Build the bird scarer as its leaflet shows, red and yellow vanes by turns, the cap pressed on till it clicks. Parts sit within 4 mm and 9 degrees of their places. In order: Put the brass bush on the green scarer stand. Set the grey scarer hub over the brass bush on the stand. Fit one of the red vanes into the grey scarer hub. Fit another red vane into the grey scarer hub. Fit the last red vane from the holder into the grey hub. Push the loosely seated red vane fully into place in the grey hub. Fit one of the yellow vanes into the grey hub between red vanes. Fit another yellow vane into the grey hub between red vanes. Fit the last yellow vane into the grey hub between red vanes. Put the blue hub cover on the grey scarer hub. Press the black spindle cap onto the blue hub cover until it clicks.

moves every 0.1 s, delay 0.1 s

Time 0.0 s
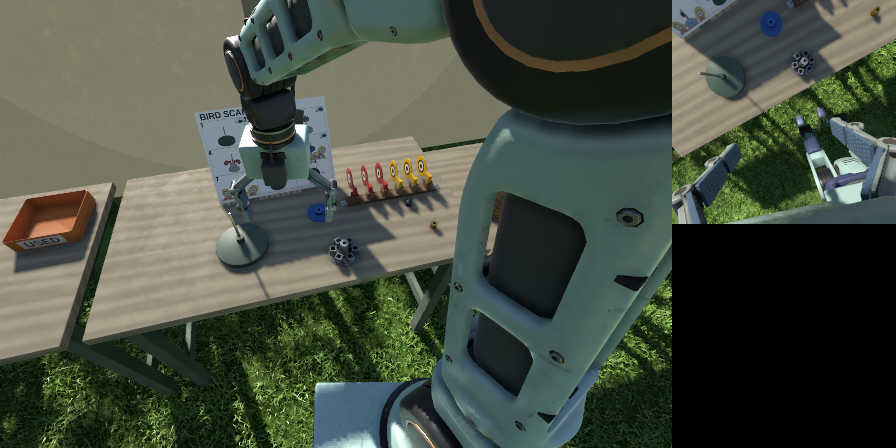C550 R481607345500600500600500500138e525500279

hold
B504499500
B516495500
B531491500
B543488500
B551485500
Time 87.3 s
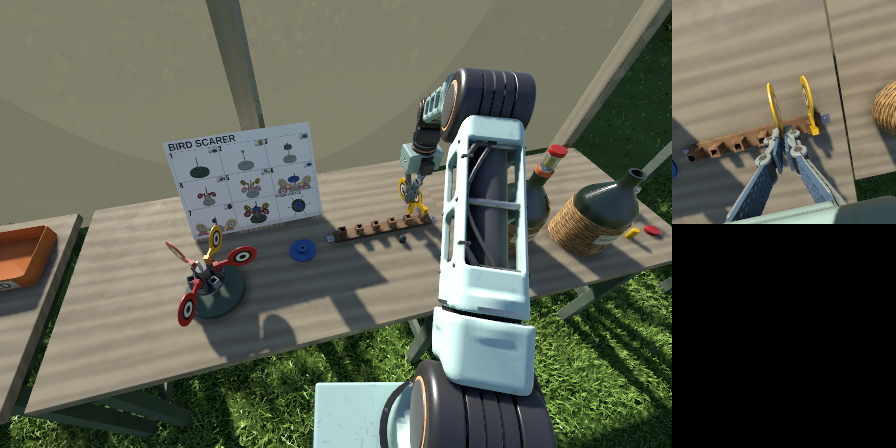C550 R561664415500600500597500524005e550549341

hold
R491498496500497500500
R480495491500493500500
R467492485500489500500
R459490481500487500500
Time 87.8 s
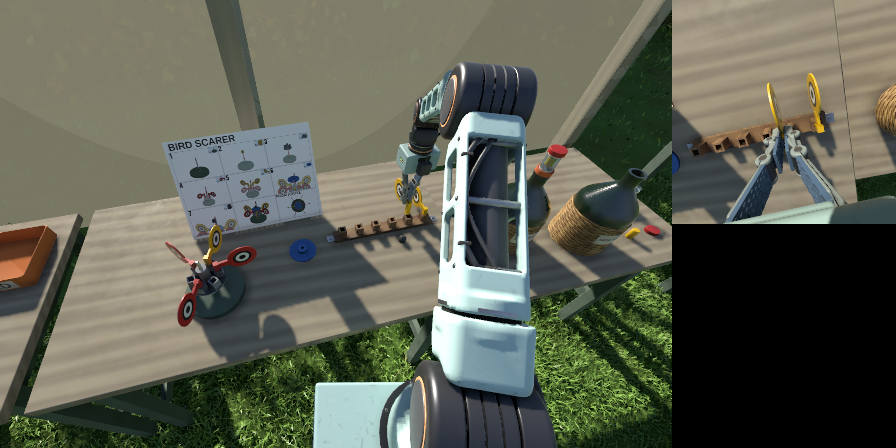C550 R557663413500600500596500529005e548546339

R455489479500485500500
R453488478499484500500
R452488477499484501500
R453489478499485501500
R454489478500485501500
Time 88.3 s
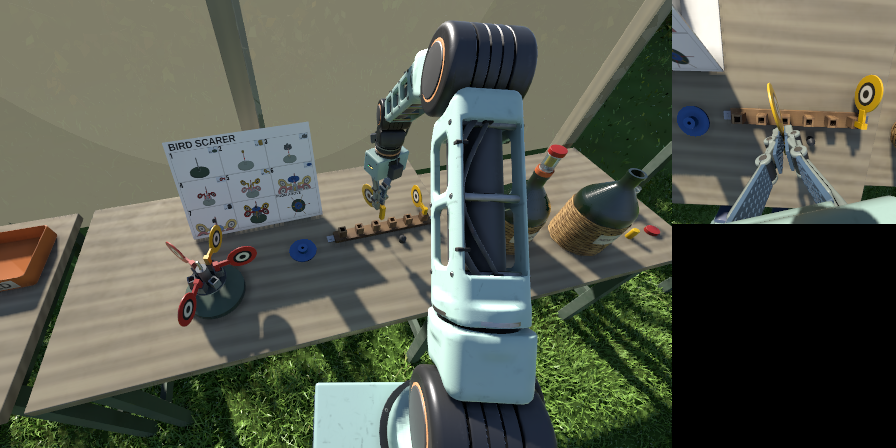C550 R533657402500600500584500554005e539534333

R452489477500484501500
R453488477499484500500
R453488478499485500500
R453489478500485501500
R453489478500484501500
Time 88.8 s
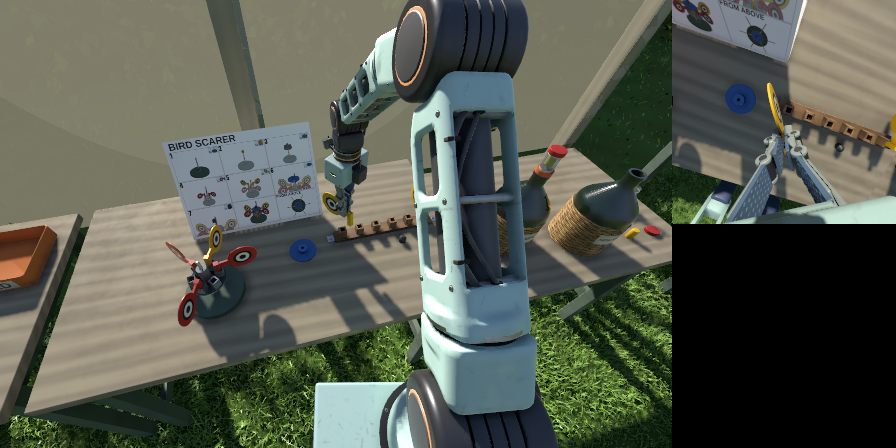C550 R507651390499600499565501576005e529526326

R453488478499484501500
R454489478499485501500
R454489478500485501500e481494489
R453488477500484501500
R452488477500484501500
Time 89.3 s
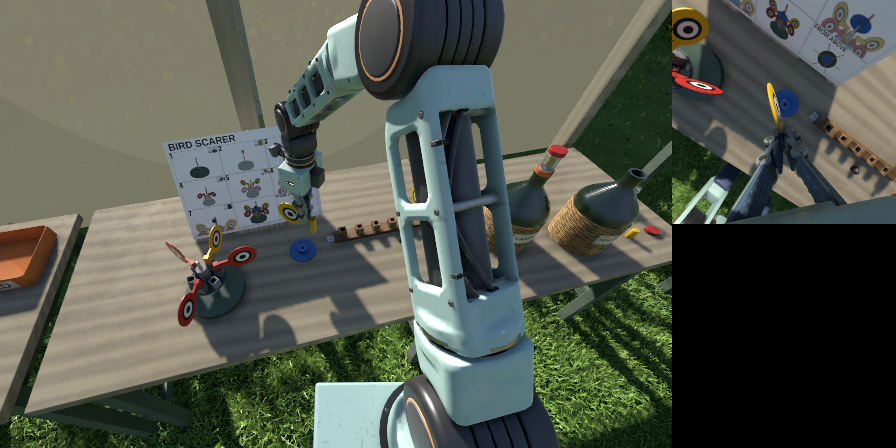C550 R481645378498600499539502592005e520521319

R454488479500485501500
R454489479500485501500
R453489478500485501500
R453489477500484501500
R453488478500484501500
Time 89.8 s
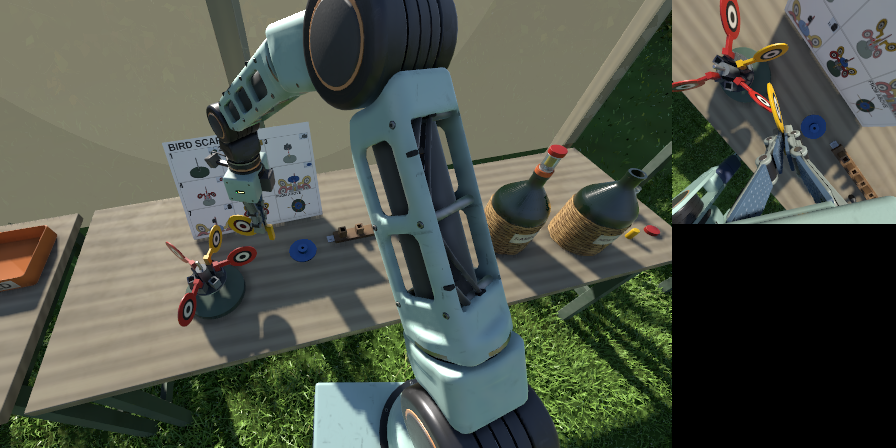C550 R455639366498600498510502599005e510521315

R453488478500485501500
R453489478500485501500
R453489478501484501500
R453489478501484501500
R452490478500485502500
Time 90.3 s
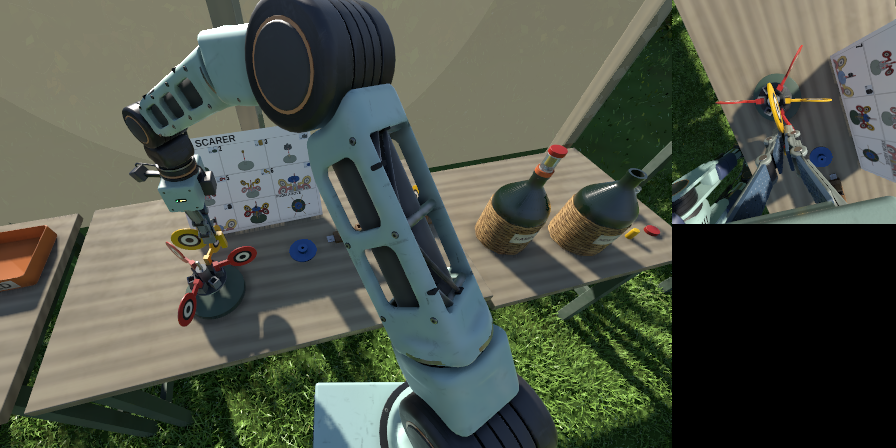C550 R429632354497600498480501598005e499525313

R456495480500486502500
R466513484500488501500
R478533489500493501500
R488544496500497501500
R497541499
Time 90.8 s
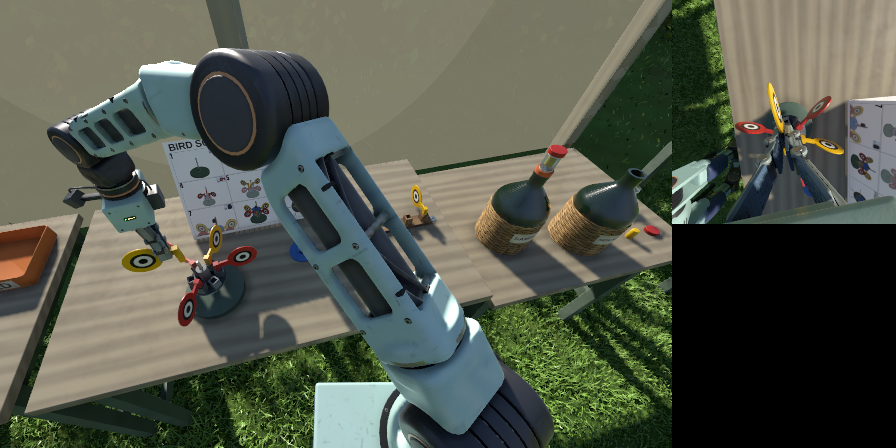C550 R409636344497600497458501591005e486535313

R501530500
R501518500
R500508500
hold
hold
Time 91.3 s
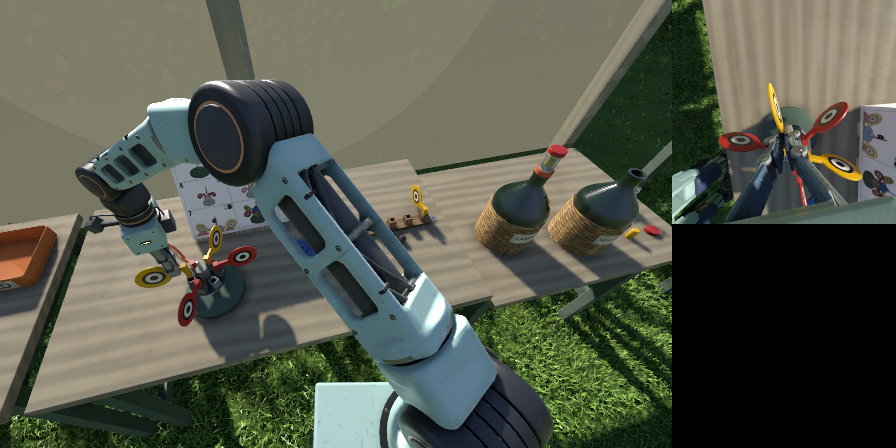C550 R408651344496600497457501590005e483541315

hold
R500500500
R500501500
R500504499
R499506498
R499506498
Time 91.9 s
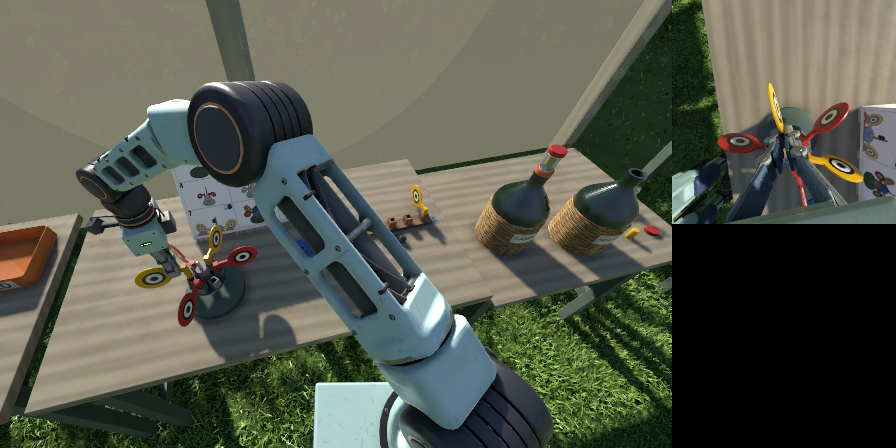C550 R408652344496600497457501590005e483541316

R500505499
R500505500
R500506500
R500506500
R500506500
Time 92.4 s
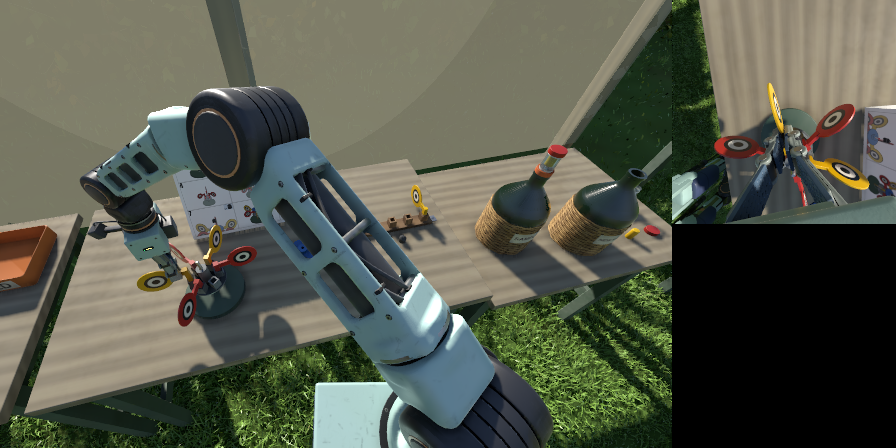C550 R408655343496600497457501590005e482542316

hold
hold
hold
R500505500
R500510500
R500511500
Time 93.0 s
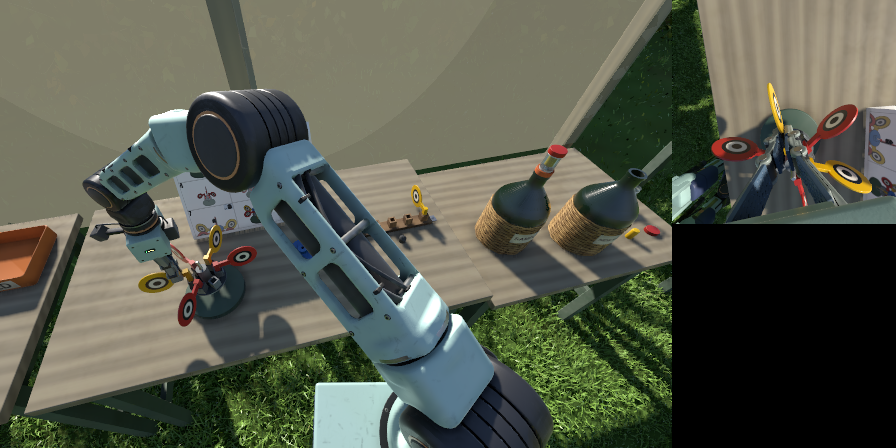C550 R407657343496600497457501590005e481544316

R500508500501499500512
R500504500
R500503500500500500500
hold
hold
